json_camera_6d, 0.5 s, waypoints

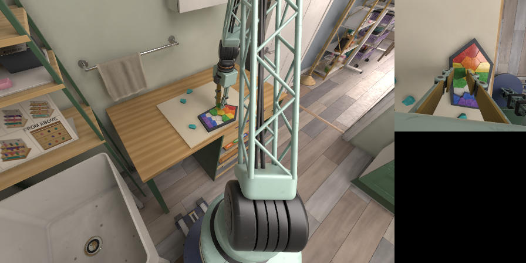R 150 -184 1052, 0 63 78, 48 68 -55, 41. Base. Camera 784, 0 -63 -77
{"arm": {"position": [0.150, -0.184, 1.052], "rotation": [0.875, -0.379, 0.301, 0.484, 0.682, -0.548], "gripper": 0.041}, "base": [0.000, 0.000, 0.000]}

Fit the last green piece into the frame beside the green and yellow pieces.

{"arm": {"position": [0.139, -0.131, 1.016], "rotation": [0.972, 0.184, -0.149, -0.236, 0.753, -0.615], "gripper": 0.028}, "base": [0.000, 0.000, 0.000]}
